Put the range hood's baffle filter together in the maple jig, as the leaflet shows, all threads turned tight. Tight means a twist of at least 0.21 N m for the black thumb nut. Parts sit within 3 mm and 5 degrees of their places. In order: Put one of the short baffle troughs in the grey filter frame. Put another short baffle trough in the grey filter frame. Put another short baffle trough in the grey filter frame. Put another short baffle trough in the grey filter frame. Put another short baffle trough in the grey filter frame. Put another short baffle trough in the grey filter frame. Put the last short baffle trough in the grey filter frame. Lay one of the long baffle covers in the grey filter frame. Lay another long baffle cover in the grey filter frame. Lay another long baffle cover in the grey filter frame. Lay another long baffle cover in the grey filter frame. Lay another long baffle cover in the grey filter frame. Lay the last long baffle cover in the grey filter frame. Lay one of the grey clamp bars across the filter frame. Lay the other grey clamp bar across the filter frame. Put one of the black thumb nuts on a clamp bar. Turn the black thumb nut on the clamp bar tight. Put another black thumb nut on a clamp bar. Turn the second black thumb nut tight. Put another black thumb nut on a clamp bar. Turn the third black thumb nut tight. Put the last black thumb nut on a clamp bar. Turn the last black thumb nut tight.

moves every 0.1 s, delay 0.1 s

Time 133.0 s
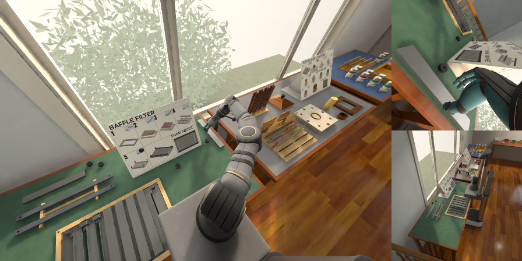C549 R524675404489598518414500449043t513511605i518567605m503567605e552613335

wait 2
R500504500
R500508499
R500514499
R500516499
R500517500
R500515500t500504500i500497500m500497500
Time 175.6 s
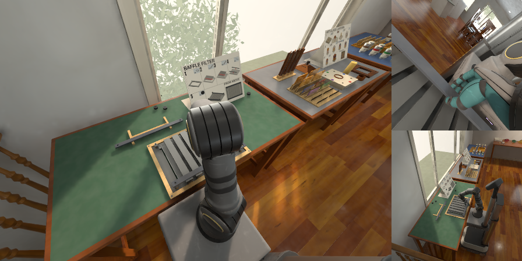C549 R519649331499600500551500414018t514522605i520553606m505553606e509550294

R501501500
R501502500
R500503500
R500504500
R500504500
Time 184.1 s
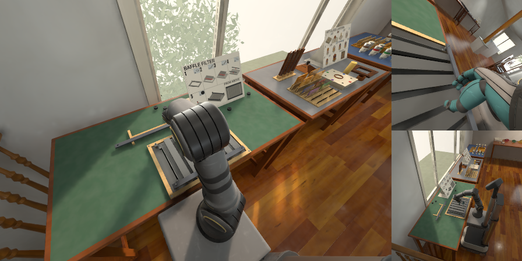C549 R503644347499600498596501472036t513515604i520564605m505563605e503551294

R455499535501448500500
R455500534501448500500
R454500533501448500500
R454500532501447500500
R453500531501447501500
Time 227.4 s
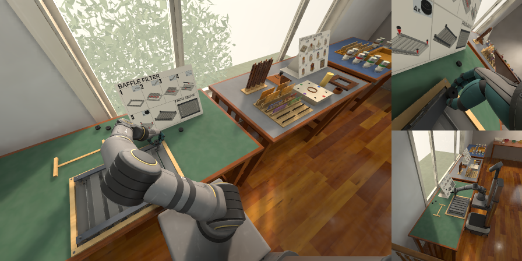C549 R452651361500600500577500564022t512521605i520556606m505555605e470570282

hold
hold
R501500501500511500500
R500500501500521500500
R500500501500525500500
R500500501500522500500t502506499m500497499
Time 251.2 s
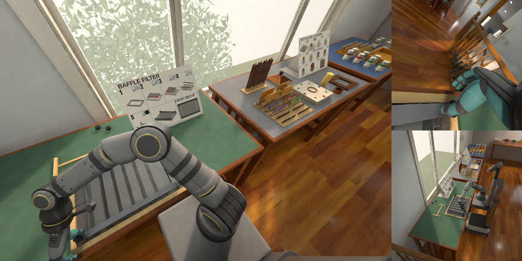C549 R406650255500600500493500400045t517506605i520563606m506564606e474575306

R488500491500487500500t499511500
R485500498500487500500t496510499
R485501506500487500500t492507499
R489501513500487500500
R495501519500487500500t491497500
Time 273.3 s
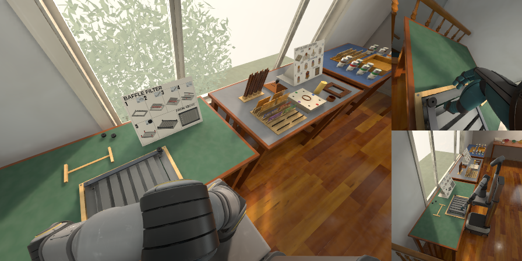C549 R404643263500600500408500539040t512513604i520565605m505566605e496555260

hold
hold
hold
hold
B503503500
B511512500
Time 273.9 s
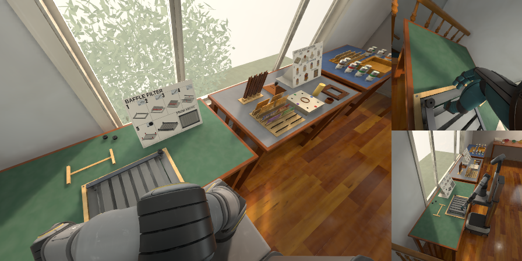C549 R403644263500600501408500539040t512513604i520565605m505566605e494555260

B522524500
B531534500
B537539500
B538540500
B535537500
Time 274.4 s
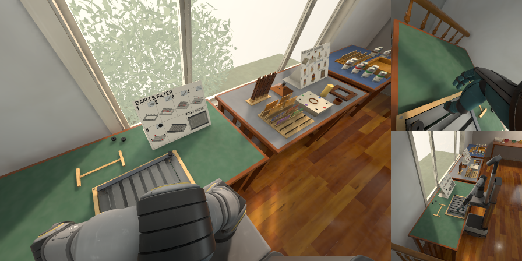C549 R403644263500600501408500539040t512513604i520565605m505566605e495555260

B528531500
B519521500
hold
hold
hold
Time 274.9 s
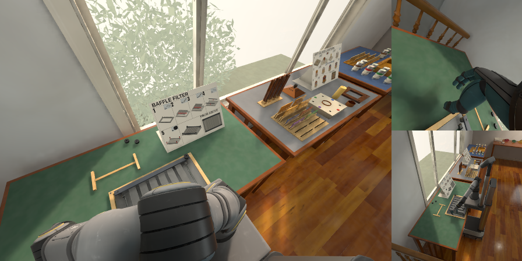C549 R404645263500600500408500539040t512513604i520565605m505566605e497555259

hold
hold
hold
hold
R501501510500502500500
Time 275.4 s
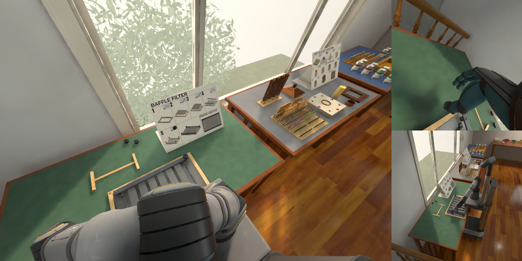C549 R404644263500600501408500539040t512513604i520565605m505566605e495555260

R501503520500505500500
R502506535500508500500
R503508547500511500500
R503511560500514500500
R504512570499516500500
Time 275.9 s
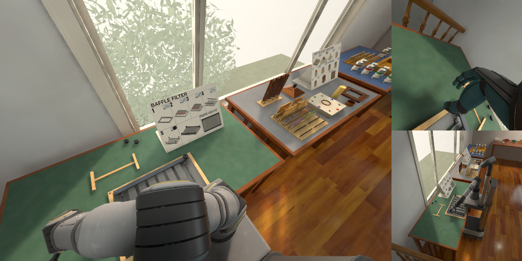C549 R404646274500600501412500547040t512513604i520565605m505566605e494555261

R504514578499518500500
R505514582500519500500
R505515583500520500500
R505515584500519500500
R505515584500515501500
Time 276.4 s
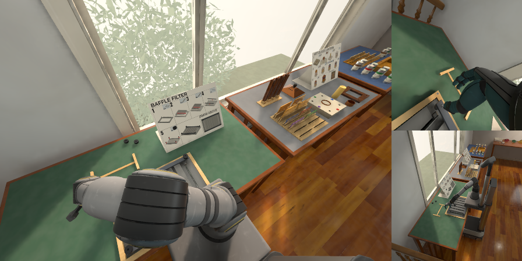C549 R405652304501600500426501568040t512513604i520565605m505566605e487558266

R505515584500510501500
R505515584
R505515584
R505515584
R505515585
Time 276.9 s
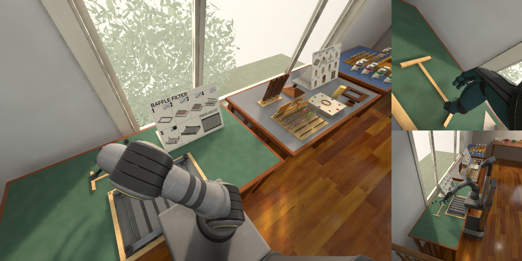C549 R407658336500600500434500575040t512513604i520565605m505566605e478563281

R505514585
R506514584
R506515582
R506517577
R505521565
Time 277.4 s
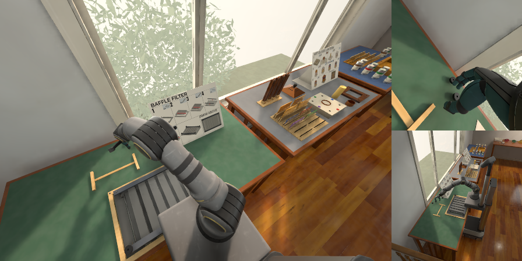C549 R408664368500600500434501575040t512513604i520565605m505566605e477572306

R505524550
R504524532
R502521517
R501515507
hold
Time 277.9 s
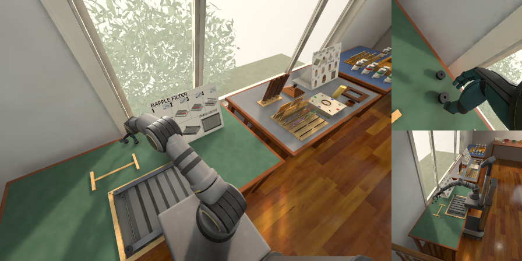C549 R409673384500600499434500575040t512513604i520565605m505566605e478586320

hold
hold
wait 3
R501503500
R501507500500500499500
R501512500
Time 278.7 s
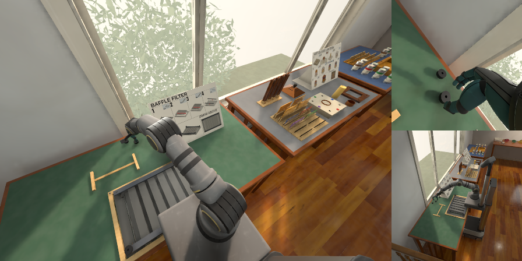C549 R409675385500600500434500576040t512513604i520565605m505566605e477587321

R501516500
R501516500
R501515500t501503500i500497500m500497500
R501511500t501505500i500495500m500495500
R500507500i500495500m500495500
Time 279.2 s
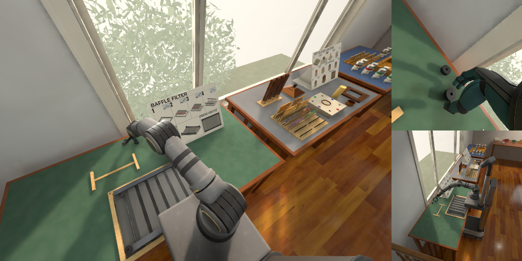C549 R409681385501600500434501576037t512514604i520564605m505564605e476592321

Rt500504500i500495500m500495500
Rt500504500i500496500m500495500
Rm500497500
R501500500t500503499i500498499m500498499
Rt501511498i500494499m500494498
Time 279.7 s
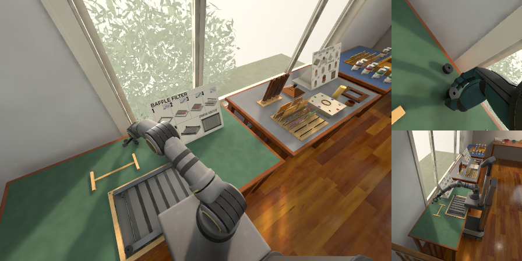C549 R409683385501600500434501576025t513520604i520557605m505558605e475592321

Rt501518495i499490498m500491497
R501498501i499491498
R501491501500501501500t501514496
R501481501t500509498i499495499m500495499
R501467500t500506499i499496499m500496499
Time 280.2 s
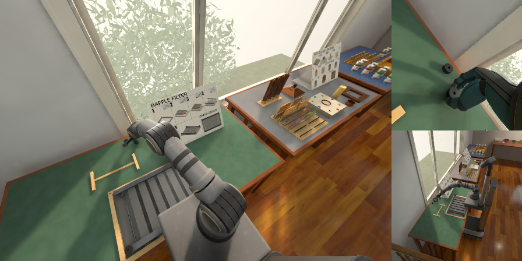C549 R409682385500600500435500576020t513523604i520555605m506556605e476592321

R501454500501500500500t500504499i500497499m500497499
R502441497500498500500t500503499i500498499m500498499
R504431493500496500500t500502500i500499500
R508426485500491500500t500502500m500499500
R513428475500486500500
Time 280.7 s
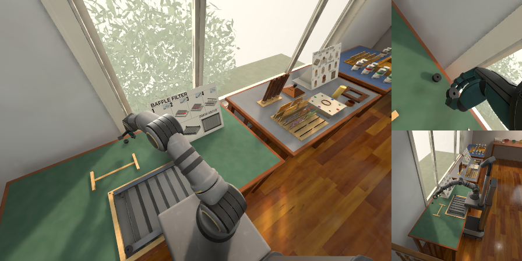C549 R410664384500600500434500575022t513521604i520555605m506556605e480581319

R520442460500476500500t500502500i500499500
R526460446500468500500t501501500m500499500
R530477436500463500500
R530489434500462499500
R528495440500465499500i499500500
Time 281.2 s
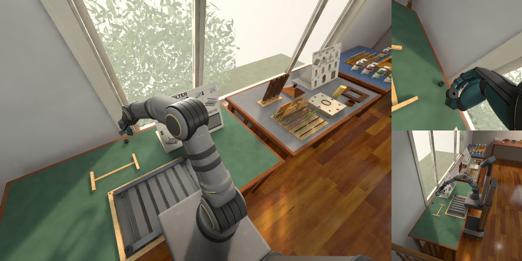C549 R417644368499600500414499551023t513520605i520556606m506556606e498563315

R523498449500469500500
R518499461500476500500
R513500471499483500500t499501500
R508500483499490500500
hold
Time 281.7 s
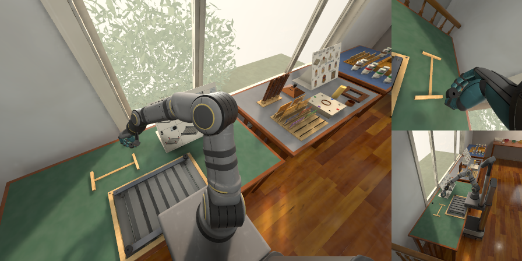C549 R426642349500600501401500515024t513520605i520556606m506556606e512558314

hold
hold
hold
hold
B498503500
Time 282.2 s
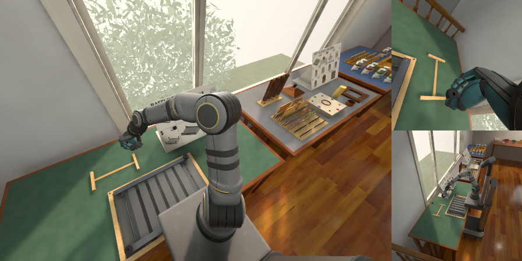C549 R427642347500600500401500510024t513519605i520556606m506556606e514558314

B492512500
B483524500
R499499497 B476535500
B470544500
B468548500
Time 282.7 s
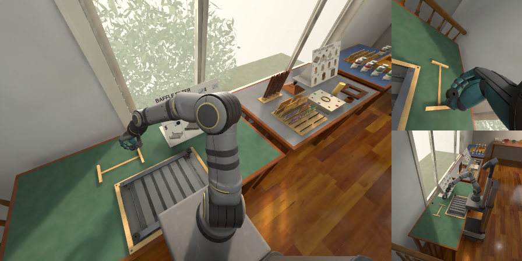C549 R426642347500600500401500510024t513519605i519556606m506556606e515558317

B467548501
B470544501
B475537500
B482527500
B491514500
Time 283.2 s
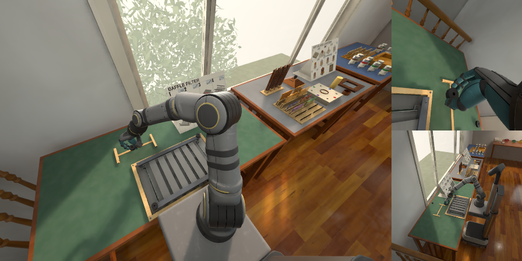C549 R427642347500600501401500510024t513519605i519556606m506556606e514558315

hold
hold
hold
hold
hold
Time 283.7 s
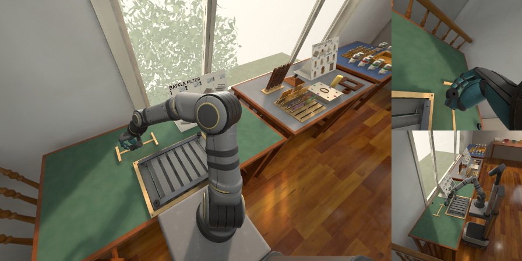C549 R427643347500600500401500510024t513519605i519556606m506556606e514558314

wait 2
R500502500
R500508500e500509500
R500517500e500518500
R501527501e500526501
R501532501e499529502
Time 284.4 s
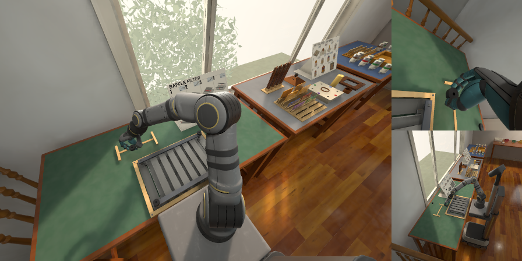C549 R427643347500600500401500510024t513519605i519556606m506556606e514557315

R501533501e499530502
R500531500e499530501
R500530500e500530500
R500529500e500530500
R500526501e501529499
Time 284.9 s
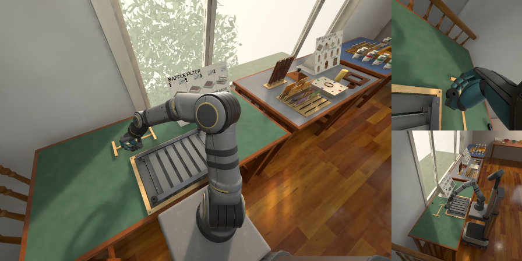C549 R427644347500600500401500510024t513519605i519556606m506556606e514559315

R500520501e501526497
R500512501
hold
hold
hold
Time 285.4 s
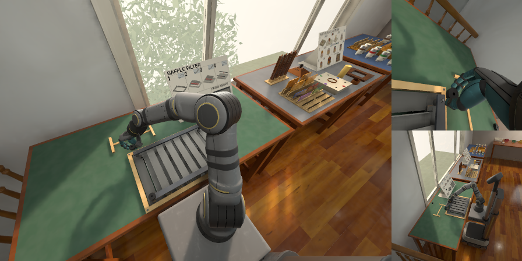C549 R427642347500600500401500510024t513519605i519556606m506556606e514558314

R501501500
R502502500
R504504500500499500500
R503505500
R502505500
R501504501
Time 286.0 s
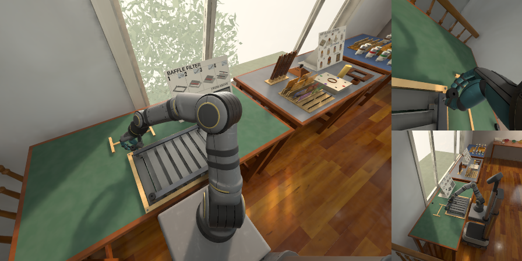C549 R427644347500600500400500510024t513519605i519556606m506556606e514559315

R501503501
hold
hold
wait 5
R499503501499500500500
R499506503
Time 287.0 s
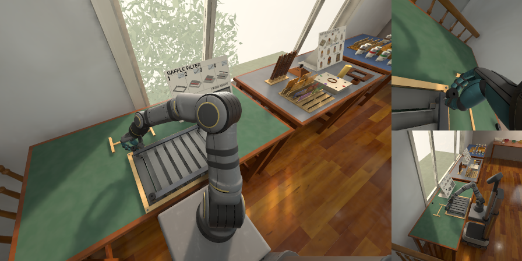C549 R428645347500600500400500509024t513519605i519556606m506556606e514559315

R499509503
R499509502
R500509501
R500507500
R501506500
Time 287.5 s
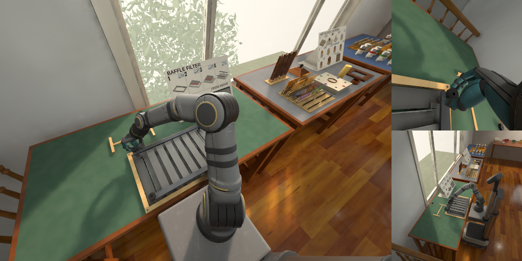C549 R427648348500600500400500510024t513519605i519556606m506556606e513561318

R500506500
R500505501
R500505501
hold
Rt500503500i501501500m500501500
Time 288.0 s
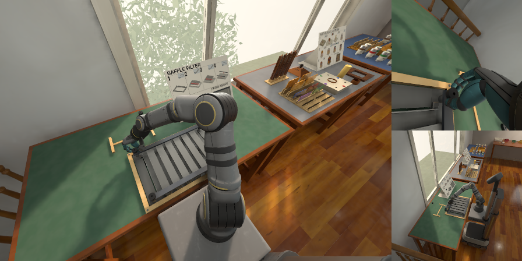C549 R427650348500600500400500509024t513519605i519556606m506556605e513562319

R500500500
Rt500504499
Rt500504499
Rt500505499
R500500500500501500500t500505499
R500500501500506500500
R500500501500513500500t500505499
R499500500500523499500t500505499
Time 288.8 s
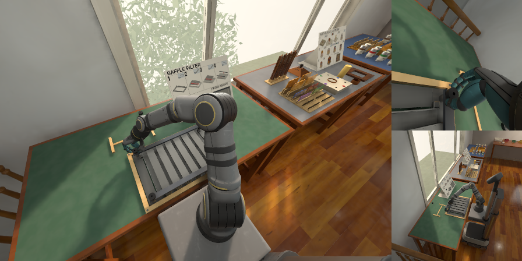C549 R427650348500600500401500511024t512520605i520557606m506557606e513561318

R500500500500532499500t501506499
R499499500500537500500
R499498501501537500500
R499497501501536501500e466491451
R499496502501535501500t503505499
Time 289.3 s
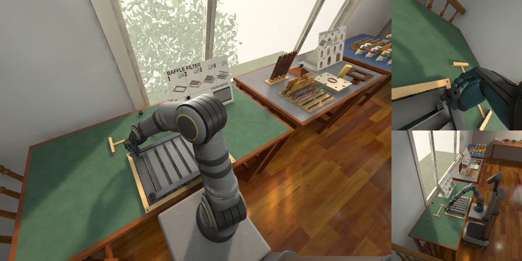C549 R427652347502600499412502548023t511521604i520557606m506557606e502555304

R499496502501533501500t503504499i500501500m500501500
R498496502501528501500t503498500i500507500m500507500
R498496502502521501500t503496500
Rt504496500
Rt502497500
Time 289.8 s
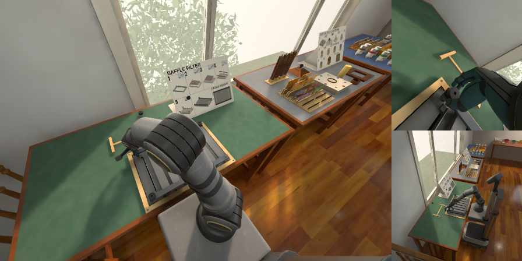C549 R427651348501600499439501579031t513519604i520562606m506562606e491555289

Rt500498500
R501499501500501500500t498498500
hold
hold
R493499502500496500500
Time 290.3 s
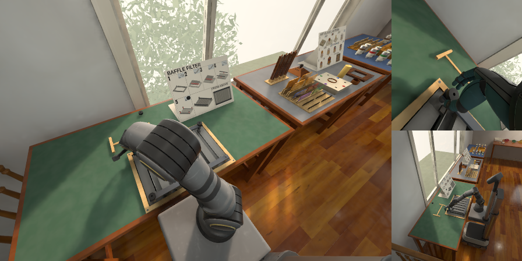C549 R427650348500600500443500582036t513515604i520564606m506564606e490555287

R485499503500492500500
R481499506500489500500
R481499508500488500500
R485500512500488501500
R489500515500488501500t500506500
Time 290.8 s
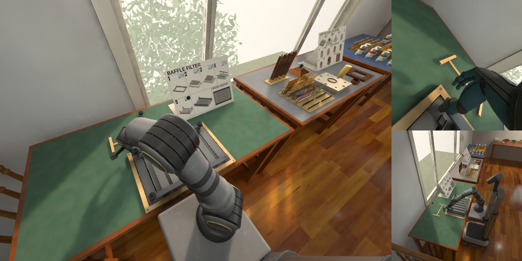C549 R421650350501600500433501574041t514510605i520564606m506564606e489557293

R497500517500487501500t498507500
R504500517500487500500t496508500
R511500514500487500500
R516500509500487500500t491502500
R518500501499487500500t491497500
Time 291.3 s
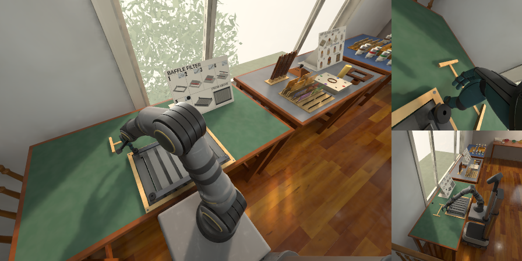C549 R421650354501600500423501563029t517522604i520564606m506564606e493558301

R517500494500487501500t493494500
R513499487500487501500t496491500
R508500482500487500500t499490500
R501500480500487500500t501491501
R495500481499487500500t503494501
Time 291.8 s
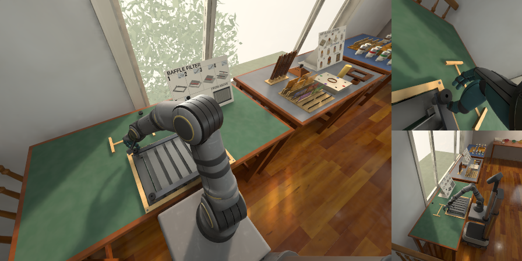C549 R426650351500600500413500549036t506516604i520564606m506564606e502556306

R489500484499487500500t506497501
R484500489499487500500t507500500
R482500496500487500500t507503500
R482500503500487500500t505505500
R486500509500488501500t503508500
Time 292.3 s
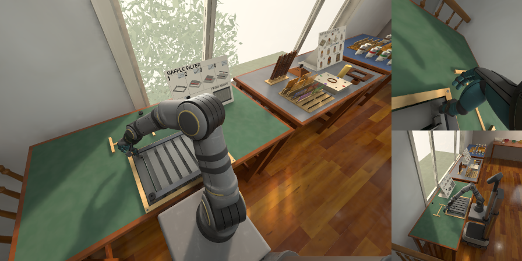C549 R421650346501600500405501532044t513507605i520564606m506564606e504558311

R490499514500488501500t501510500
R498500517500488501500t498510499
R505500517500487500500t495508499
R512501514500487500500t493504499
R517501509500487500500t491499500
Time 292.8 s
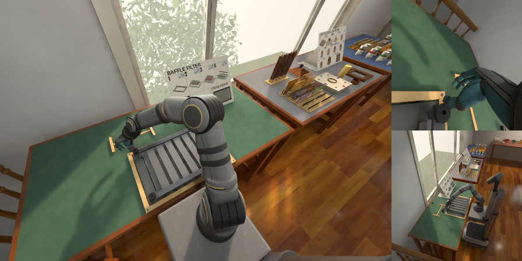C549 R418650350500600499401501516029t519522603i520564606m506564606e506564319

R519501502500487500500t492494501
R519501494500487500500t494490502
R516501487500487500500t497488502
R511501482500487500500t500488502
R503501479499487500500t504490501
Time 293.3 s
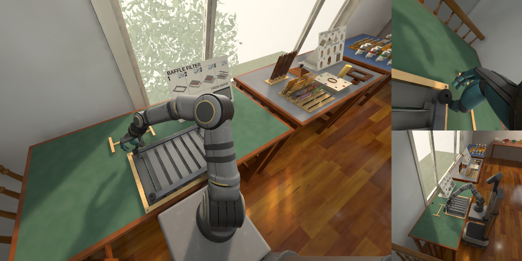C549 R425650349500600500400500497035t505516604i520564606m506564606e514567324

R496500479499487500500t506494501
R490500483499488500500t508498501
R486500488500488500500t508502501
R483500495500488500500t507506500
R483501501500487500500t504510500
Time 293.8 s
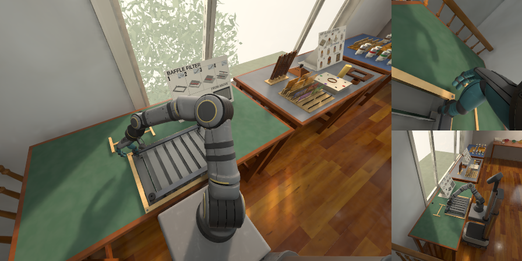C549 R422650343500600500402500481047t514504605i520564606m506564606e513569326

R487501508500487500500t500512499
R492501513500487500500t496512499
R499501517500487500500t495509499
R506501517500487500500t493503500
R513502513500487500500t491499500
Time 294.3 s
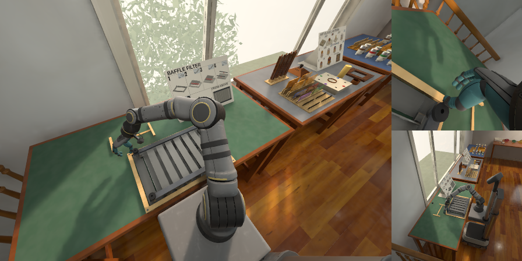C549 R418650346500600500406500465029t519522603i520564606m506564606e510575331

R518502508500487500500t491495501
R521502501500487500500t493491501
R521502494500488500500t497488502
R517501487500488499500t501488502
R512501482499487499500t505490502
